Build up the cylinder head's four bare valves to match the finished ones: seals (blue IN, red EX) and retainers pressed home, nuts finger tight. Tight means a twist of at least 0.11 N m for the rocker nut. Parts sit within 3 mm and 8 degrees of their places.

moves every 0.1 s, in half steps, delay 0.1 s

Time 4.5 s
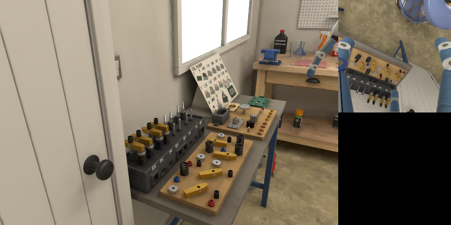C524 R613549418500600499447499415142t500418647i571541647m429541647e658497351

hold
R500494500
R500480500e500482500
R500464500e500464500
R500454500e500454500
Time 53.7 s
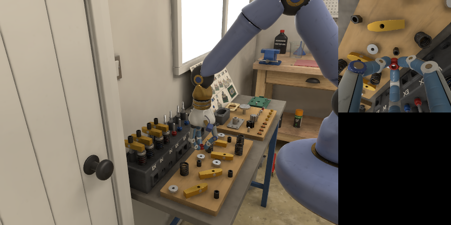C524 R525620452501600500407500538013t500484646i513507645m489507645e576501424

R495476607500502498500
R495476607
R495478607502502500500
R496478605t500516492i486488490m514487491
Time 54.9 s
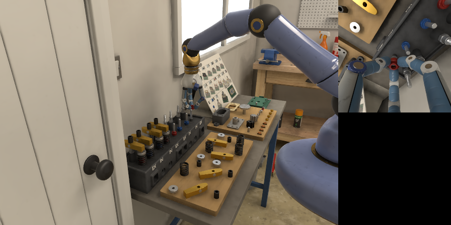C524 R522609514502600500408502540014t500484646i513507645m487506646e571519456

R500506516
hold
hold
Rt500515492i489490493m512489492
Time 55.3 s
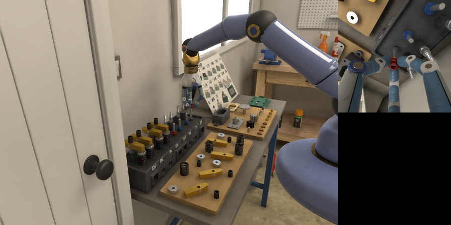C524 R522610519501600500409501540014t500483646i513507645m487506645e570522459

R500500500
R496506500500500498500
R494512499
R496518498500500498500e488514497
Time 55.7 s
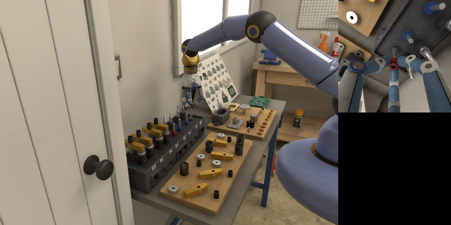C524 R521610519502600500409502540014t500483646i513507645m487506645e570523459

R500520498
R500520500
R500522500
R500530500
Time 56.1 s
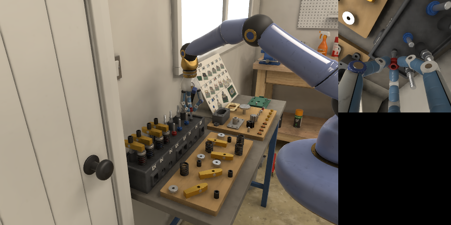C524 R521615518503600500409503540014t500483646i513507645m487506645e568525459

R500536500
R500536500t500516492i489489493
R500532500
R500524500
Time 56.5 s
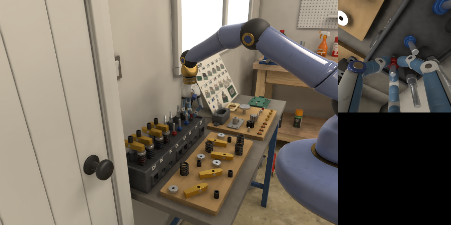C524 R521623518503600500409503540014t500483646i513506645m487506645e567529460

R500518500
R500514500
R500514498i490490493m511489493
hold
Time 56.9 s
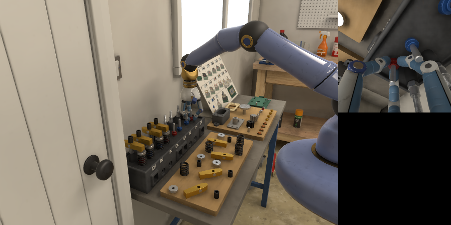C524 R521625519503600500409502540014t500483646i513506645m487506645e566530461

hold
R500502500
R500496500
R500496500
hold
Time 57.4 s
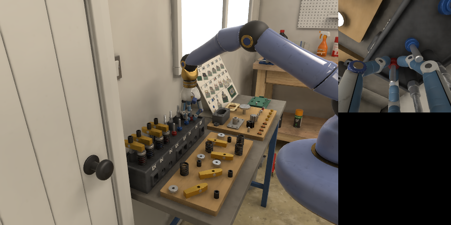C524 R521625519503600500409502540014t500483646i513506645m487506646e566530461

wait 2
Rt500512494i492493496m508492495
Rt500504498i497498498m503497498
Rt500499500i501500500m499500500
Rt500499500i501500500m499501500
Rt500498500i502501500m498501500
Rt500498500i502501500m498501500
Rt500498500i503501500m497501500
Ri502501500
Rt500499500i502502500m497502500
Rt500499500i502502501
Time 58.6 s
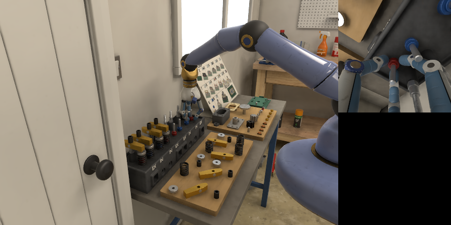C524 R521625518503600500409502540023t500479647i517508646m483508646e566529461

R500498500m498502500
R500488500
R500474500i501501500
R500452498
R503434494
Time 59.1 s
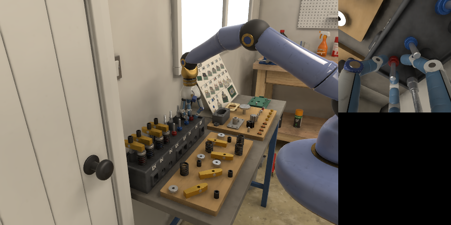C524 R521621518503600500409502540027t500478647i519510646m481510646e567527460

R511430471500504500500
R520444445498508500500
R527480424498512500500
R532516416500512500500
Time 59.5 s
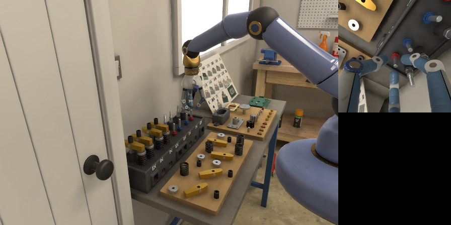C524 R524608511502600500410501544028t500478647i519511646m481510646e572515451

R534536409500512500500
R534540409500512500500
R532540412498514500500
R530540416498512502500
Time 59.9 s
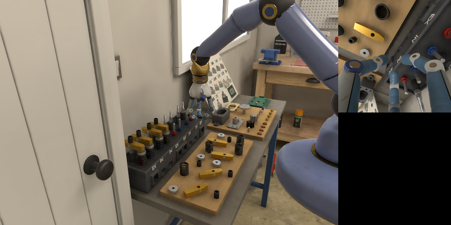C524 R530615494501600501414501551028t500478647i519511646m481510646e575508443

R526540426498510502500
R523538439498510500500
R515532460
R508526479
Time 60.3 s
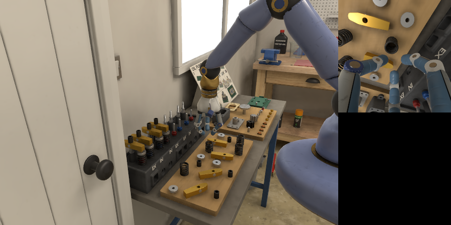C524 R536623478500600500419500558028t500478647i519511646m481510646e576504437

hold
R500504498
hold
hold
R500508502502502500500t500496500i503502500m497502500
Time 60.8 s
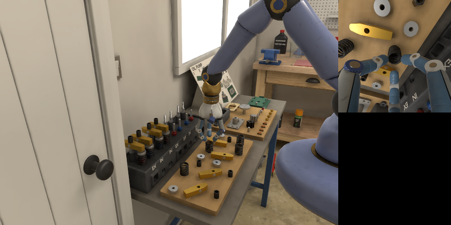C524 R536627475500600500419500559028t500478647i519511646m481510646e575504436

R500516502502502498500t500494500i505503500m495504500
R500524500
R500528500
R500526502e482514500
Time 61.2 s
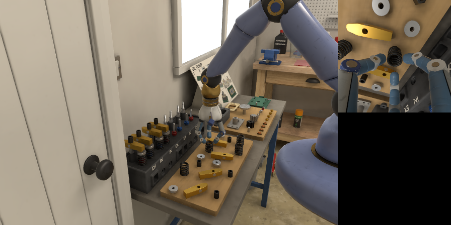C524 R536630475501600500420501560037t500473647i523513646m477513646e573506437

R500518500e486510500
R500510500e494506501
Re500502500
hold
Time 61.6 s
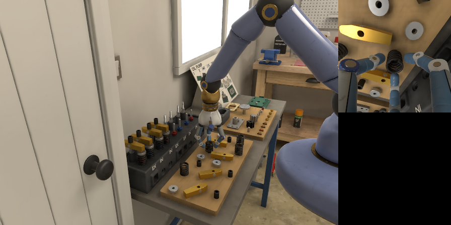C524 R536634475501600500420501560039t500472647i524514646m476514646e571508437

hold
Rt500503500i498499500m501499500
Rt500505500i496498500m503498500
hold
Rt500505500i496498500m503498500
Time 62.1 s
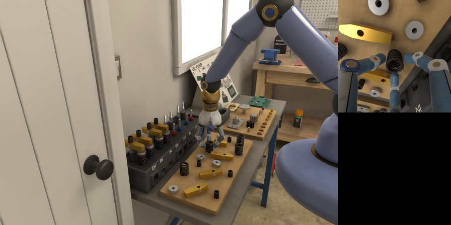C524 R537634476501600500420501560034t500476647i522512646m477513646e571509437

Rt500503500i496498500m503498500
Rt500500499m503498500
R500498500t500505498i494497498m505497498
R500490500t500514494i484491491m516491492
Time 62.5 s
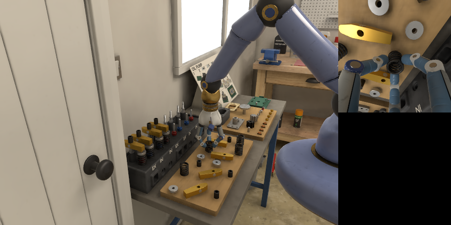C524 R536634476501600500420501560029t500478647i519511647m480512646e571509437

R500476500t500518493i480488488m520489489
R492456501t500517492i479488487m521488488
R480440504t500515493i481489489m520488489
R459432511500502500500
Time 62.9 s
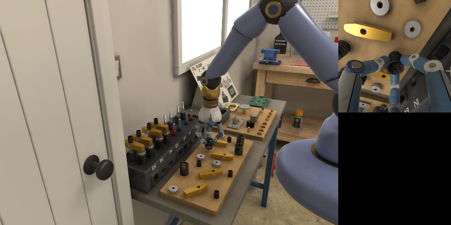C524 R535628476501600500420501560024t500482646i517510645m481511646e574505435

R439434515i480489489m521487488
R426438519500502500500t500515492i480489488
R422442519500502500500t500515493i481490489m519489489
R422444519500504500500
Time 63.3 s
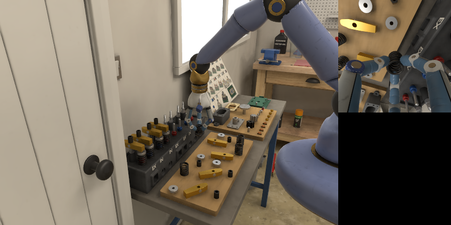C524 R524615479501600500420501561024t500482646i517510645m481511646e573506434

R424446519t500513493i482490490m518489490
R428454519500502502500
R438466517500502502500t500513494i483491491
R457486511i482491491m519489490
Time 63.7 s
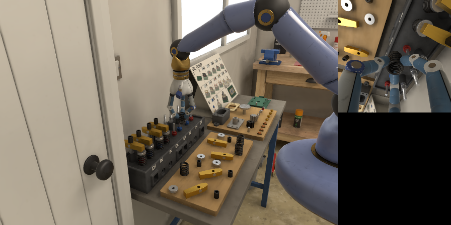C524 R508604483501600500422501562024t500482645i517510645m481511646e567512436

R477502507t500515493i481490489m521488488
R490506503
Rm520489489
Ri481490490
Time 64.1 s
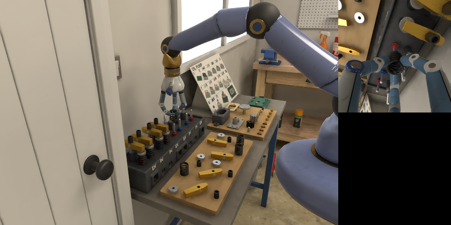C524 R501603485501600500422501563024t500482645i517510645m481511646e563516438

hold
R500500500
R500506498500504498500t500514493i482491490m519489489
R501512494500508496500
R500516496498508496500
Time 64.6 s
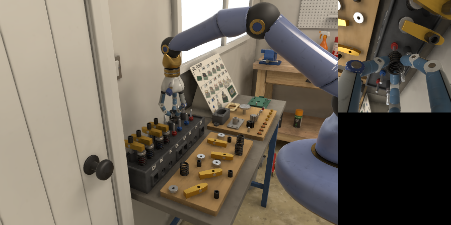C524 R501603484501600500423501563024t500482645i517510645m481511646e563517438

R500520498
R500526500500502498500
R502532500
R500540500
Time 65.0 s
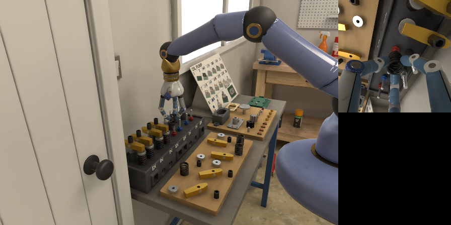C524 R501608484503600499425503566024t500482645i517510645m481511646e561519438

R500544500
R500538500
R502532500
R500522500
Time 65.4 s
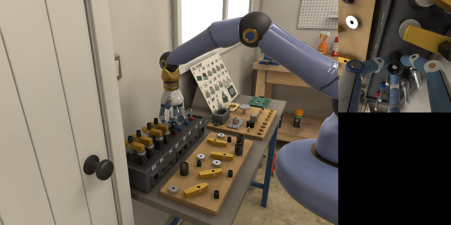C524 R501617484504600499425503567024t500482645i517510645m481511646e559522439

R500514500i482492490
R500506500
hold
hold
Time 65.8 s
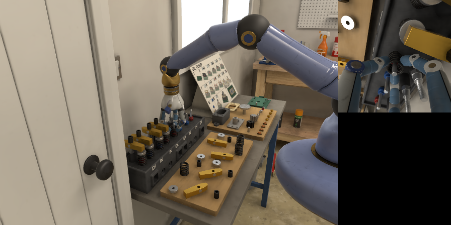C524 R501620484504600500425503566025t500481646i517511646m481511646e558524439

Rt500507497i490496496m510494495
Rt500501500i499500500m501500500
Rt500499500i501500500m499500500
Rt500498500i501501500m499501500
Rt500498500i502501500m499501500
Rt500497500m498501500
Rt500497500i503502500m497502500
Rt500496500m498501500
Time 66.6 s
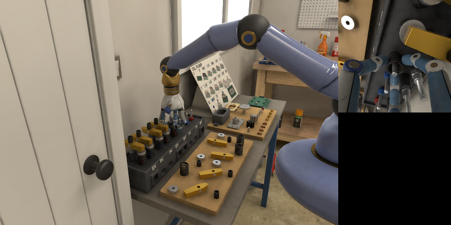C524 R501620484504600499425503567032t500477646i520512646m478513646e558524439

Rt500496500i503501500
hold
R500492500t500498500i502501500
R500480500m499500501
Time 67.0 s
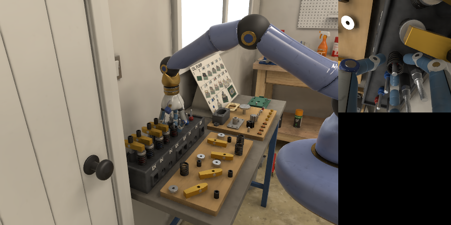C524 R501620484504600499425503567037t500474646i523513646m477514646e558524439

R502458498t500499501
R502430498i501500501
R505422477500504500500
R509438443500510502500
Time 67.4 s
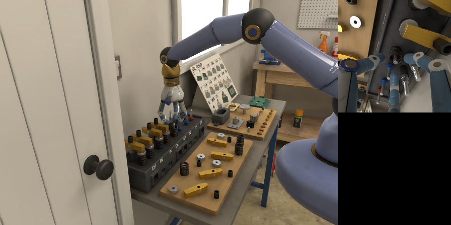C524 R502609483503600500426503567040t500472647i524514646m476514647e560520438

R514472412500514502500
R518508399500516502500
R520530395500518500500
R518536395500518500500
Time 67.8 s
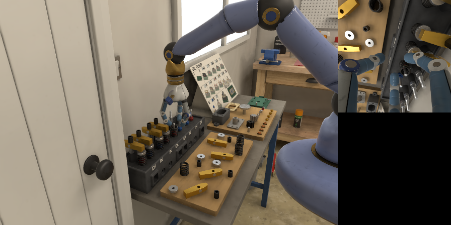C524 R505607462502600500434501576040t500472647i524514647m476514647e567508425

R517540401500516502500e508486445
R516548414500514502500
R512556432500512502500
R508562453500508500500
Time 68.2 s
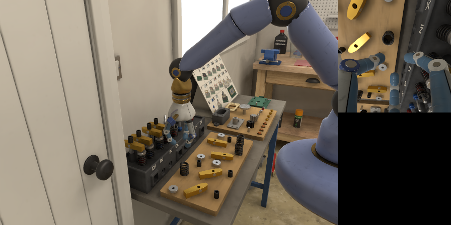C524 R508615445500600501442500582040t500472647i524514647m476514647e568506416

R505556473500504500500
R501542488
R502526496
R502512500
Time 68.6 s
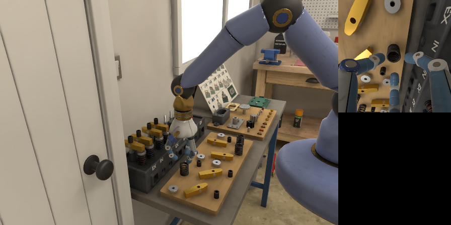C524 R509626440500600501445499583040t500472647i524514647m476514647e565510413

hold
hold
R500506500498500500500
R500514500498500498500
R500524500
